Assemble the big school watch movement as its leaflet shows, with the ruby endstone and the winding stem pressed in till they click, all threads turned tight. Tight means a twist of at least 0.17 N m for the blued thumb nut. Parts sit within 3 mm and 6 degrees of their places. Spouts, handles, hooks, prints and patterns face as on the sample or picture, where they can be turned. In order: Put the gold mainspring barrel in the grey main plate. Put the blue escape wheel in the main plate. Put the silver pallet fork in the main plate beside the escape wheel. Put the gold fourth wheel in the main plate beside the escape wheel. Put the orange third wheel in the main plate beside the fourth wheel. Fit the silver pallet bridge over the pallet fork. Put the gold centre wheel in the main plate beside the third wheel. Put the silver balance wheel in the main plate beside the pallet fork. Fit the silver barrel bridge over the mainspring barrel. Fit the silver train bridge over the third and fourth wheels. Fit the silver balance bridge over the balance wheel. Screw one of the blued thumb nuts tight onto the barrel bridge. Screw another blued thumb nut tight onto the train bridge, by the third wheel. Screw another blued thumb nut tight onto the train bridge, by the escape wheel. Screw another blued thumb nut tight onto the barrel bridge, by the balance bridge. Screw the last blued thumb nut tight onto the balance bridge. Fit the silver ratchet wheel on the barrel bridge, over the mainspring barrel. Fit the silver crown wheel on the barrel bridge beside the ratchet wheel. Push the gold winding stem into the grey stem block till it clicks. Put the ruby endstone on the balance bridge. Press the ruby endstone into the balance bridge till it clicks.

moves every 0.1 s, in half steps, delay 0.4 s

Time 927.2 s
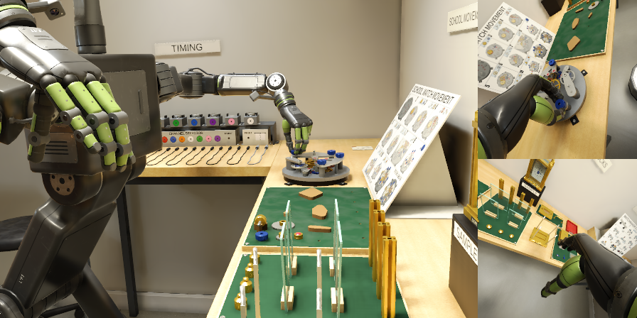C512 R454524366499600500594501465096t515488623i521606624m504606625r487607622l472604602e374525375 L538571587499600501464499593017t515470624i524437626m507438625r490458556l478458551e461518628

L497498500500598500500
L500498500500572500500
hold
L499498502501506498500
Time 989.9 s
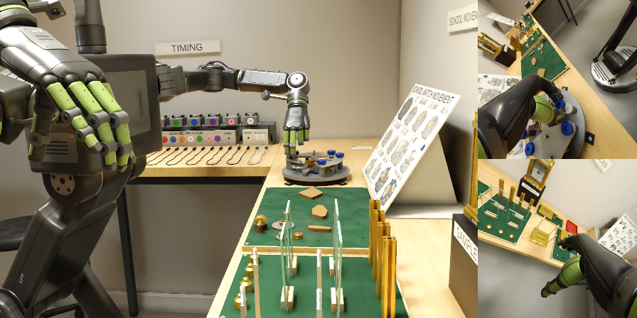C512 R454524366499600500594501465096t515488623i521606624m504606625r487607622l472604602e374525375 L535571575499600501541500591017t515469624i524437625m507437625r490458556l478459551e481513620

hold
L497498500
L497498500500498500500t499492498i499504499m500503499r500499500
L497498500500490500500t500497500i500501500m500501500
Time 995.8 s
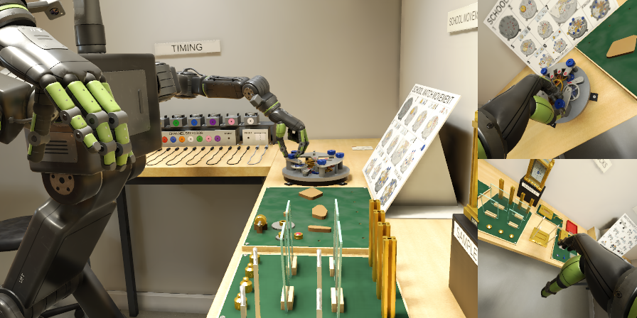C512 R453524366499600500594501465096t515488623i521606624m504606625r487607622l472604602e373524376 L535571575500600501405499531017t515469624i524437625m506437625r490459557l479460552e452519630

L501498498500582500500
L501498498500586500500
L500498500500590500500
L498498499500594500500
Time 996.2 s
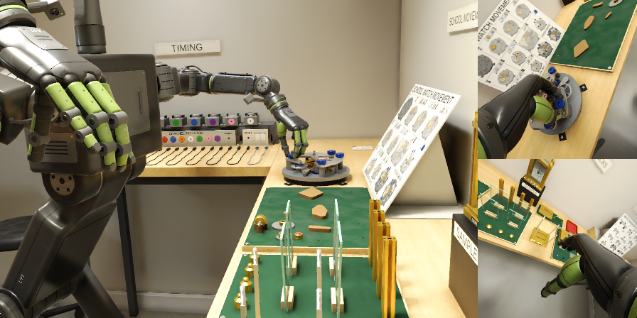C512 R453524366499600500594501465096t515488623i521606624m504606625r487607622l472604602e373524376 L534572575499600501443499582017t515469624i524437625m507437625r490458556l478459552e457516629

L498498499501596498500
L498498499501600498500
Re500498500 L498498499500602500500e579486453
L498498499500596500500
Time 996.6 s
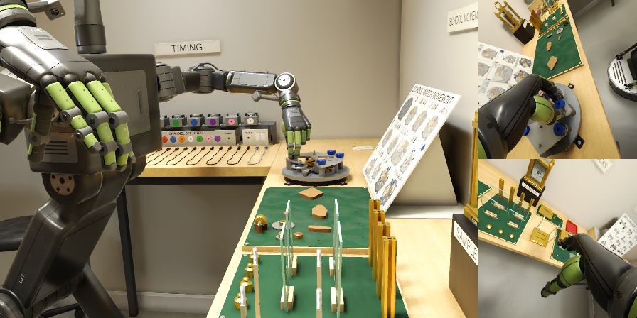C512 R454524366499600500594501465096t515488623i521606624m504606625r487607622l472604602e373524376 L535572575499600501505499600017t515469624i524437625m507437625r490457556l478458551e473514624

L498498499500562500500
L498498499500524500500
hold
L497498500501500498500
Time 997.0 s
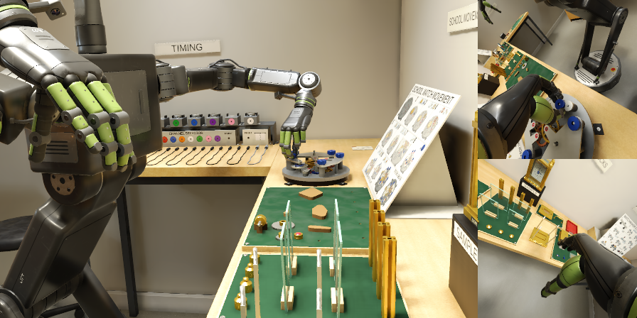C512 R454524366499600500594501465096t515488623i521606624m504606625r487607622l472604602e373524376 L535572575499600501565500576017t515470624i524438625m507437625r490457556l478458551e486512617

Lt499491498i500503499m500503499
L497498500501490498500t500497500i500501500m500501500
L497498500500478500500t500501500i500499500m500499500
L497498500500448500500t500503500i500497500m500497500
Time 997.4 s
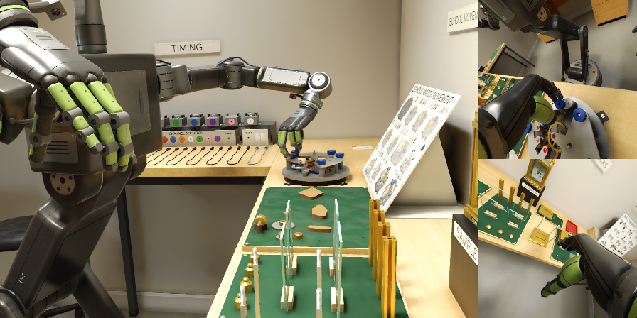C512 R454524366499600500594501465096t515488623i521606624m504606625r487607622l472604602e373524376 L535572575499600500584501555017t515470624i524438625m507438625r490457556l478458551e491512613

L500498500500418500500
L499498502500404500500
L497498503500400500500i499500500
L497498500500404500500m500499500r500502504l501502503e416516537
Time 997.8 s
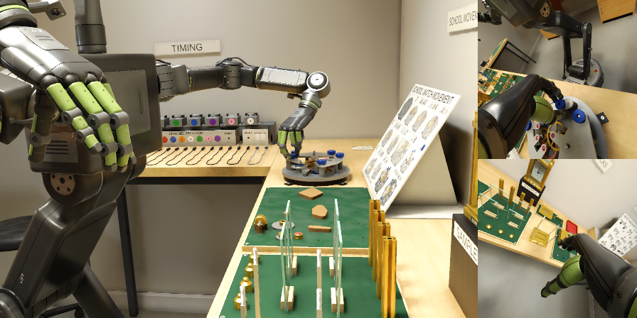C512 R454524366499600500594501465096t515488623i521606624m504606625r487607622l472604602e373524376 L535572575499600501576500565020t515472625i524437625m507437625r490457556l478458551e487512616

L497498500498408499500i500499500l501503504
Re503500500 L500498500498412499500r500502507l500501504e423522525
L500498500500416500500r500500504l500501502
L501498498500420500500r500500502l500500502
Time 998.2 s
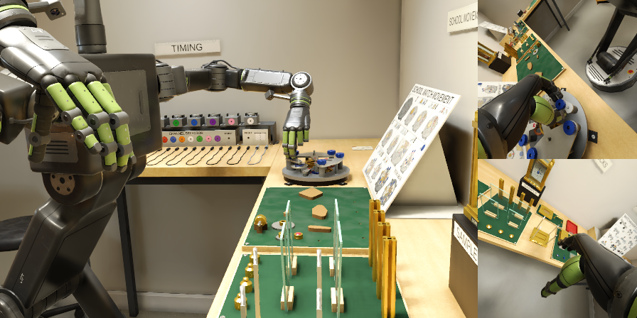C512 R454524366499600500594501465096t515488623i521606624m504606625r487607622l472604602e373524376 L535572575499600502524499597023t515473625i524435625m507435625r490457556l478458551e475514623

L498500499499422502500r500500502
L498498499497422500500l500500502e462502505
L500498500498422499500r500500502
L500498500500424500500r500500502l500500502
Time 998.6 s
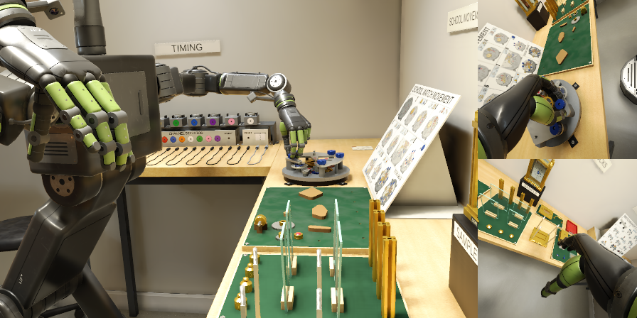C512 R453524366499600500594501465096t515488623i521606624m504606625r487607622l472604602e374524375 L535572575500600502459498591024t515473625i524434625m507434625r490459562l478460555e460518628

L500500500502424501500e506502499
L503500500500418500500r500501501
L503498500500412500500l501500501
L502498501500406500500
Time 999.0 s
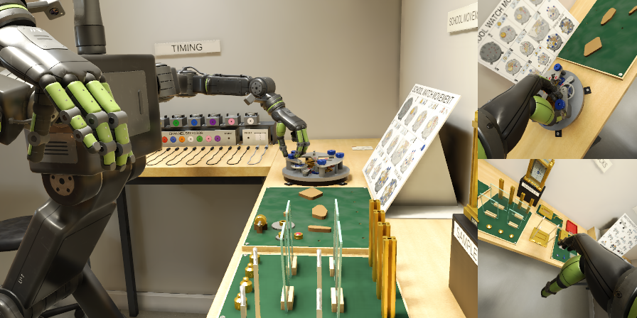C512 R453524366499600500594501465096t515488623i521606624m504606625r487607622l472604602e373524375 L535571575500600501412500547024t515473625i524434625m507434625r490459564l478460557e451517630

L502498501500402500500
L503500500500400500500
L503500500500398500500
L502500501500398503500
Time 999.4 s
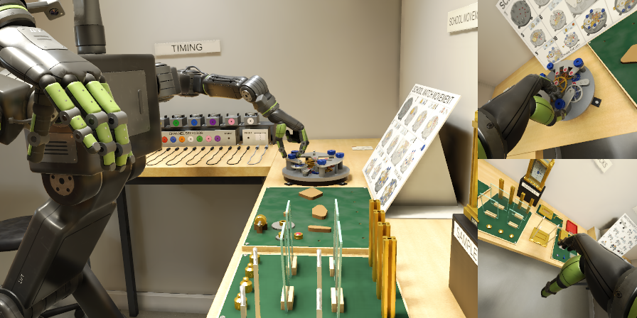C512 R453524366499600500594501465096t515488623i521606624m504606625r487607622l472604602e373524376 L535571575500600501400500495024t515473625i524434625m507433625r490460566l478460559e456517629

Re500498500 L499500502500398503500e591482445
L499500502500396503500
L500498503500398503500
L500498500500424503500e541492466
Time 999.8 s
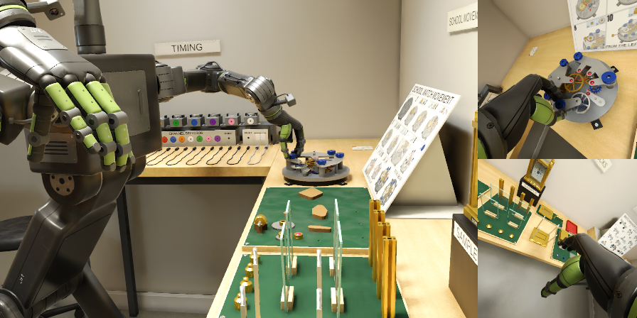C512 R453524366499600500594501465096t515488623i521606624m504606625r487607622l472604602e373524376 L535571575502600500430501429024t515473625i524434625m507433625r490460566l479460559e476514623

L498498499502466501500
L497498500500492500500
Lm499501500
Lt500498500
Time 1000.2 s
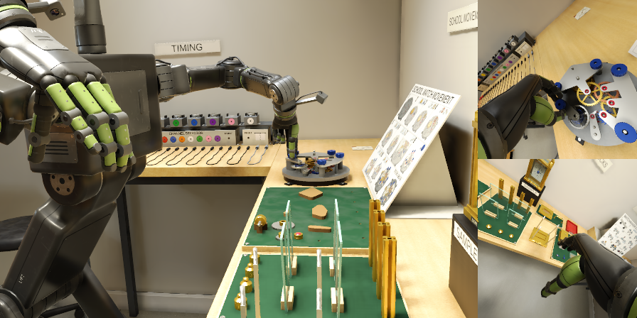C512 R454524366499600500594501465096t515488623i521606624m504606625r487607622l472604602e373524376 L535571575501600501505501400025t515473625i524434625m507433625r490460566l479460559e494511610

Lt500494500i500503501
hold
L500500500500506500500t500499500i500505500
L499500502500512500500i500507499
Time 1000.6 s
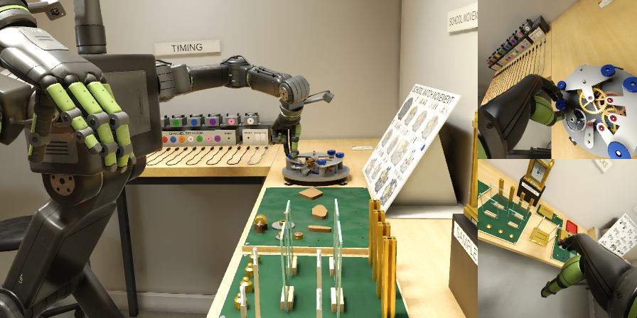C512 R454524366499600500594501465096t515488623i521606624m504606625r487607622l472604602e373524376 L535571575501600501513501401025t515473625i524434625m507433625r490460566l479460559e495511610

L499500502500538500500t500496499i500503499
L499500502500574500500t501490498i499503499m500502499r500500499l500500499
L499500502498594499500t501486496i499505498m500503498r500500497l500500497
L499500502500600500500m500504498
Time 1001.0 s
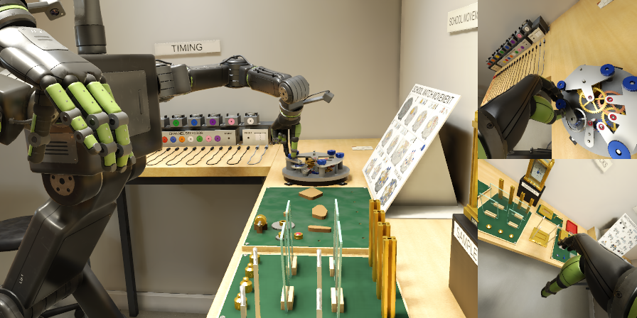C512 R454524366499600500594501465096t515488623i521606624m504606625r487607622l472604602e373524376 L535571575501600501511501401021t515470625i524436626m506433626r490460566l479460559e495511610

L497498503500602500500m500503499r500500497
L497498503500602500500t499490497r500500497l501499498
L499498504500600497500l501499498e391522543
L499498504498600499500r500500497l501499498
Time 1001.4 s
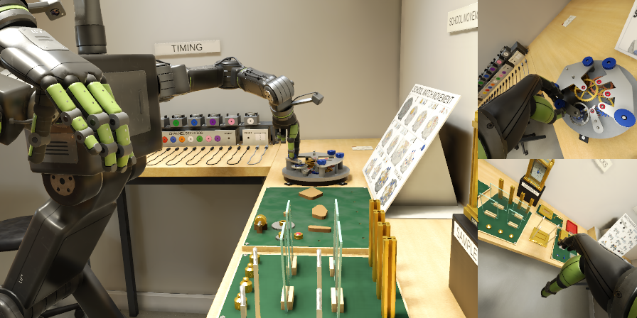C512 R454524366499600500594501465096t515488623i521606624m504606625r487607622l472604602e373524376 L535571575501600500465501406017t516469625i524438625m506435624r490460565l479460558e487512616

L500498503498598499500r500500497l500500498e407524523
L500500503498594499500
L502498504498588499500r500499498l500500498
L503498503498584499500
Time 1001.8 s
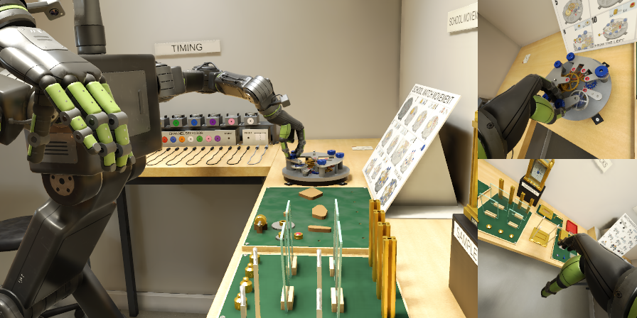C512 R453524366499600500594501465096t515488623i521606624m504606625r487607622l472604602e373524376 L535571574500600501410500456016t516468624i524438625m506435624r490460561l479460555e467516626

L503498503498580499500
L503498503498576499500t499490497r499499499l500499499
L504498501498576499500
L504498501497576500500
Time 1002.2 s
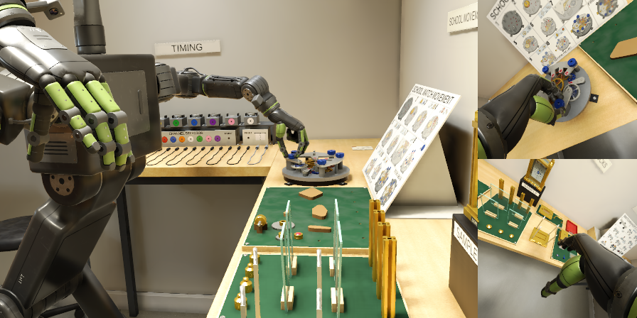C512 R453524366499600500594501465096t515488623i521606624m504606625r487607622l472604602e373524376 L534571575499600501403499525016t516468624i524438625m506435624r491460558l479459553e452518630

L503498500499580502500t498490497r500499499
L504498498500584500500
L504498498500586500500
L504498498499592502500
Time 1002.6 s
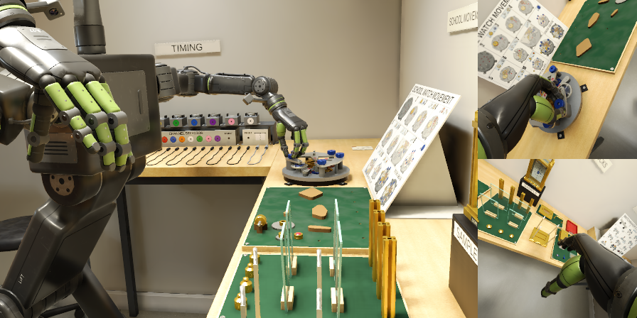C512 R453524366499600500594501465096t515488623i521606624m504606625r487607622l472604602e373524376 L534572575500600502433499575016t516468624i524438625m506435624r490459557l478459551e454517629

L503498497499596502500
L503498497499600502500
L503496497499600502500
Re500498500 L501496496502602501500e579482451
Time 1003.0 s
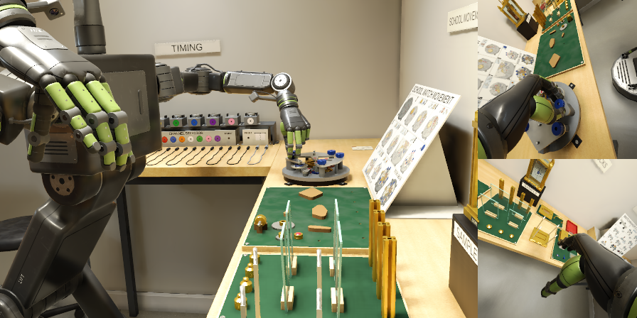C512 R453524366499600500594501465096t515488623i521606624m504606625r487607622l472604602e373524376 L534572576500600502489498599016t515468624i524438625m506435624r490458556l478458551e466516627

L499496494502580501500
L499496494502540501500
hold
hold
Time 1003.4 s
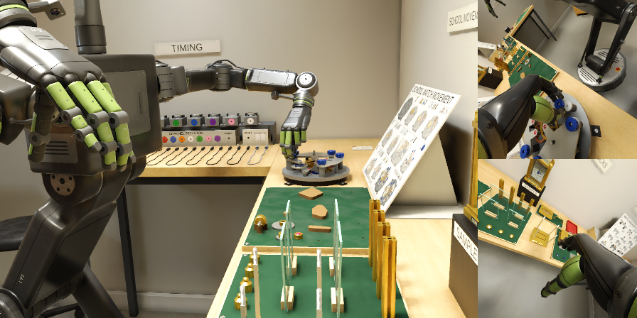C512 R454524366499600500594501465096t515488623i521606624m504606625r487607622l472604602e373524376 L535572576500600501566499575016t515468624i524438625m506435624r490458556l478458551e487512616

L498496496499500502500
hold
hold
L498496496500490500500t499495499i499503500m500502500
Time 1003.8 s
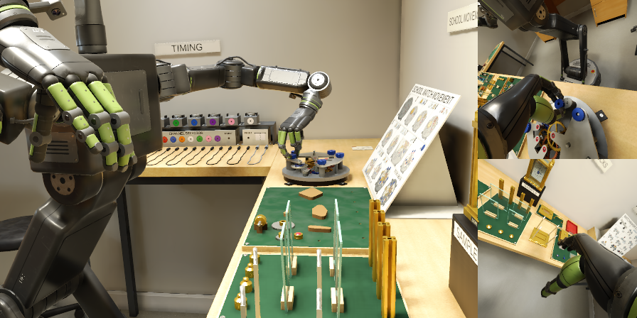C512 R454524366499600500594501465096t515488623i521606624m504606625r487607622l472604602e373524376 L535572576500600502584499555017t515468624i524438625m506435624r490458556l478458551e491511614

L498496496500474500500t499500500i500501500m500501500
L498496496500444500500t500502500i500498500m500498500
L498498496499414502500t500502500i500497500m500497500
L498498499499400502500m500498500
